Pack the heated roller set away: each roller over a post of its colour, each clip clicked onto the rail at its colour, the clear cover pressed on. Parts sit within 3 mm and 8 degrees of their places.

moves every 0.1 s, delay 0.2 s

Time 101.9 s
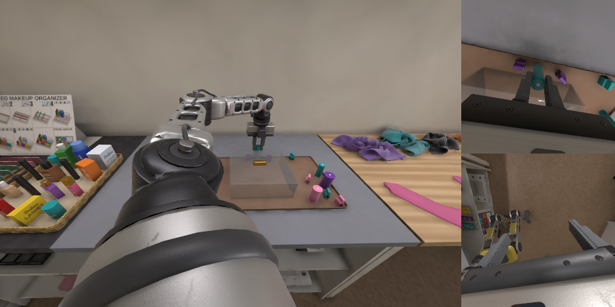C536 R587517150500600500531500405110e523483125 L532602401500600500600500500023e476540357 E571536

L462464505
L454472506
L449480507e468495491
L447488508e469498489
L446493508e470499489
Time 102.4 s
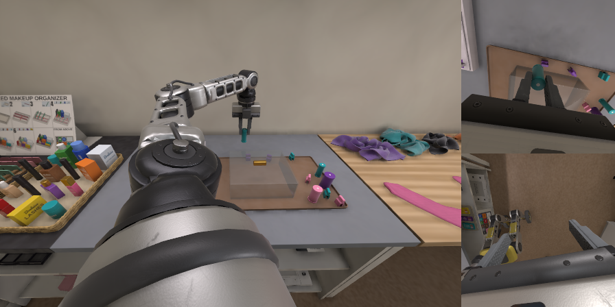C536 R587517150500600500531500405110e523483125 L514582404500600500600500500023e463535355 E571536

L445496508
L445499508
L444501508
L445501508
L448502508
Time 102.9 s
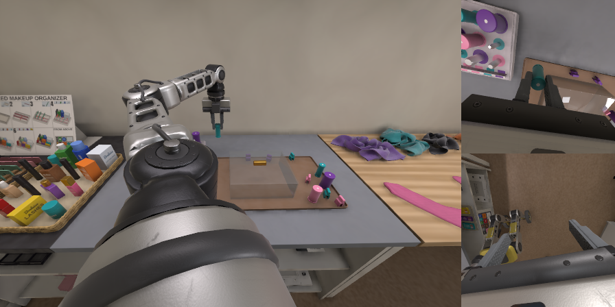C536 R587517150500600500531500405110e523483125 L484579409500600500600500500023e447533348 E571536

L452503507
L463504505
L475504503
L488502502
hold
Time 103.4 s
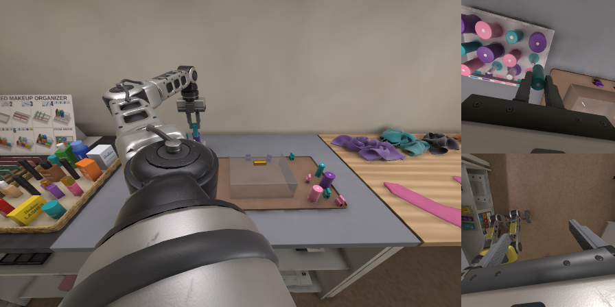C536 R587517150500600500531500405110e523483125 L459581413500600500600500500023e440532343 E571536

L500500500
hold
L500501500
L500508500
L501516500
L501519500
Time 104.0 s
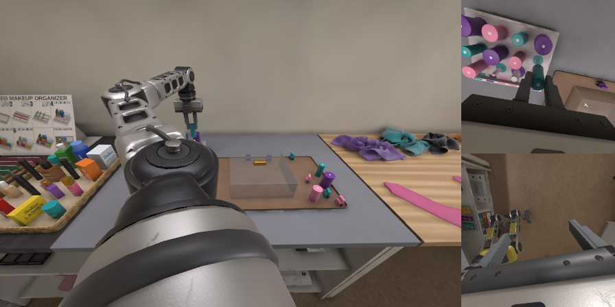C536 R587517150500600500531500405110e523483125 L457582413500600500600500500023e439532343 E571536

L500520500
L499523499
L500524500
L500520500
L500514500
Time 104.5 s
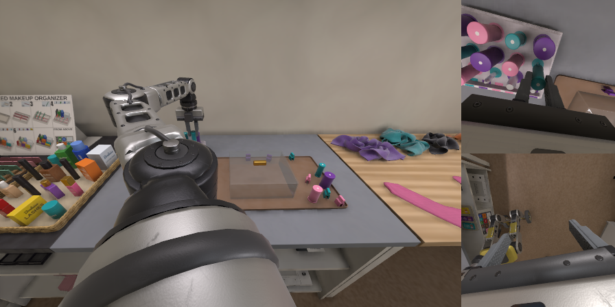C536 R587517150500600500531500405110e523483125 L457592413500600500600500500023e439534343 E571536

L500509500
L500505500500500500510
L500502500500500500508
hold
hold
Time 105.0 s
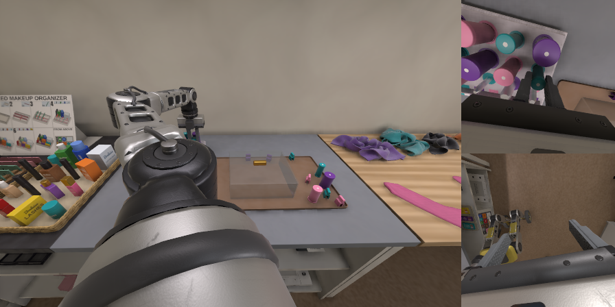C536 R587517150500600500531500405110e523483125 L457599413500600500600500500023e440535343 E571536

hold
hold
L500488500e499501500
L503476499500500500508e498499498
L515470496
L529473492501500500500
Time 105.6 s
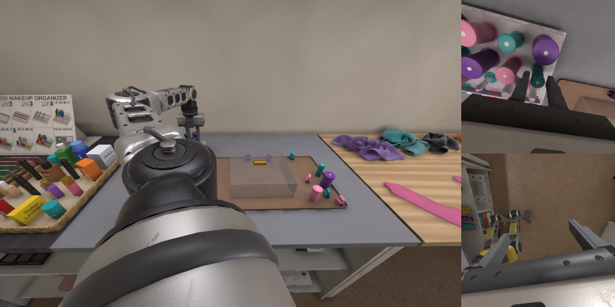C536 R587517150500600500531500405110e523483125 L457596413500600500600500500036e439535343 E571536

L543483489502500500500
L550493487
L554499485501500500500
L555500485501500500500
L554500485501500500500
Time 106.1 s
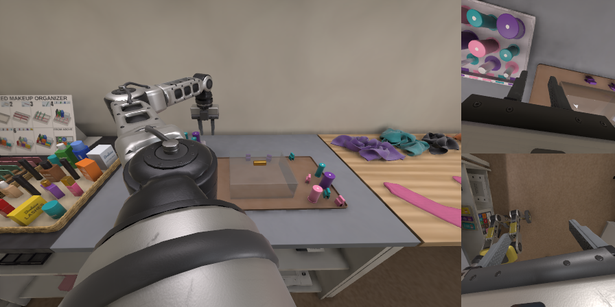C536 R587517150500600500531500405110e523483125 L477586407500600502600500500039e440534343 E571536

L554500485501500499500
L555500485502500499500
L555500486
L554500486501500500500
L554500485501500500500
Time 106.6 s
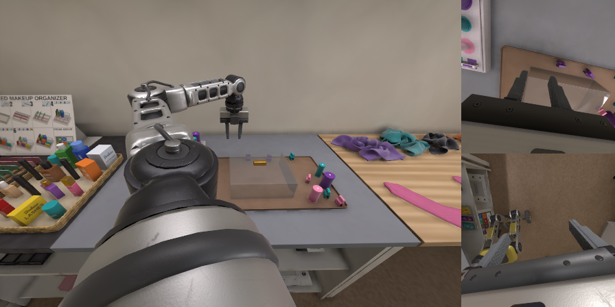C536 R587517150500600500531500405110e523483125 L507586398500600506600500500039e450534349 E571536

L554500485502500500500
L554500485
L554501485501500499500
L554501485502500499500
Re500500501 L554501486e545500503
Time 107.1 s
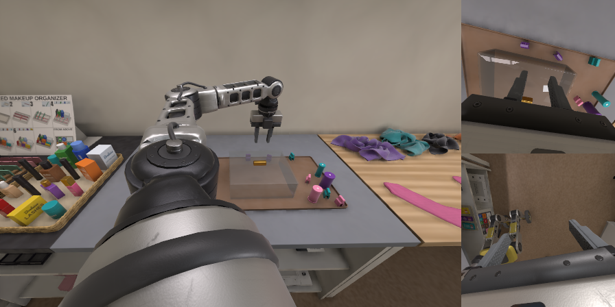C536 R587517150500600500531500405110e523483125 L534586391499600508600501500039e469536356 E571536

L555502486502501500500
L555503486
L554506485502500500500
L553508485
L552511485502500499500
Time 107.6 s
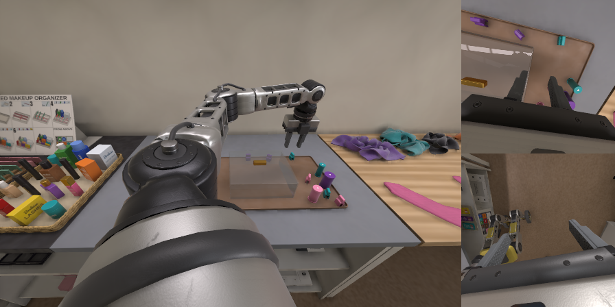C536 R587517150500600500531500405110e523482125 L563587382500599510600500500039e494537357 E571536

L549514487
L544517488
L532518492502500500500
L519516495
L508510499
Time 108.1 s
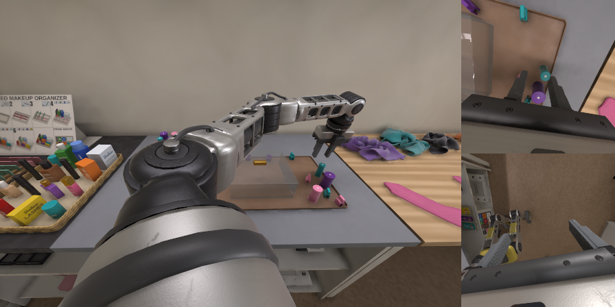C536 R587517150500600500531500405110e523482125 L592595374500599513600500500039e521540347 E571536

hold
hold
hold
L500509500
L500519500
L500522500
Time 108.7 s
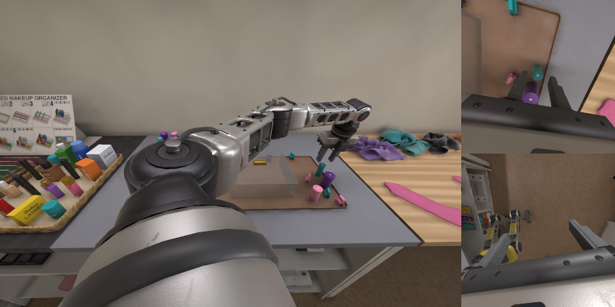C536 R587517150500600500531500405110e523482125 L596598373500599514600500500039e527542343 E571536

L501518500
L500513500e501503498
L500508500
L500504500
hold
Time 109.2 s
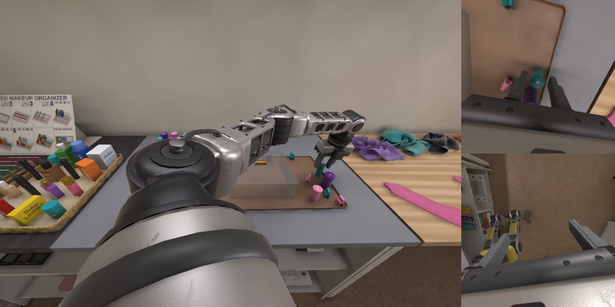C536 R587517150500600500531500405110e523483125 L596608373500599514600500500039e528546342 E571536

hold
L500500500500500500460
hold
hold
hold
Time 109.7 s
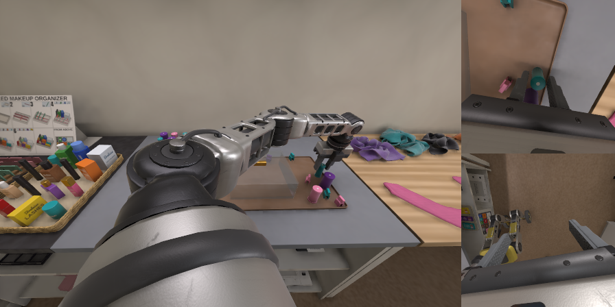C536 R587518150500600500531500405110e523483125 L596609373500599514600500500035e528546342 E571536

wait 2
L499488500
L498476500
L493464502
L486458502
L474458504e470480519
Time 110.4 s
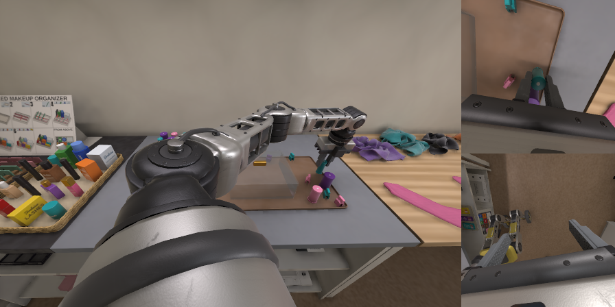C536 R587518150500600500531500405110e523483125 L595603373500599514600500500023e527544343 E571536

L464463506
L456472507
L452480507
L449487508
L447491508
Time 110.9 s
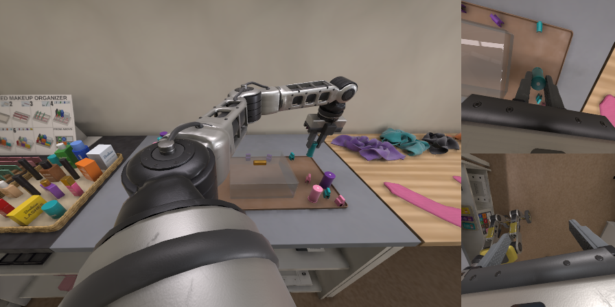C536 R587517150500600500531500405110e523482125 L577583376500599515600500500023e509535353 E571536

L446496508
L446499508
L446500508
L446500508
L447500508
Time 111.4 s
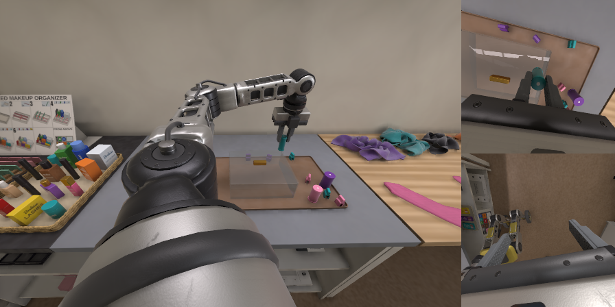C536 R587517150500600500531500405110e523482125 L549579381500599515600500500023e482535358 E571536

L447500508
L447500508
L447500508e458501483
L447500509e461503481
L447500509e463503479
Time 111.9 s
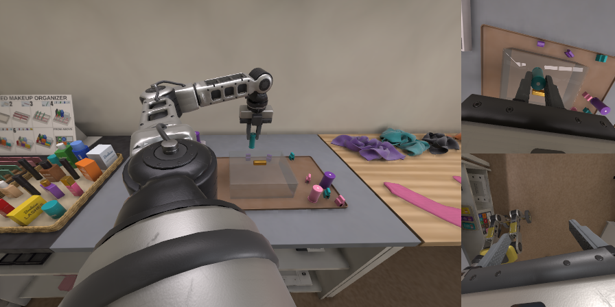C536 R587517150500600500531500405110e523482125 L520579386500599514600500500023e455535352 E571536

L447501508e466502477
L447501508e469502476
L446500508e473502476
L447499508e476502477
L447500508
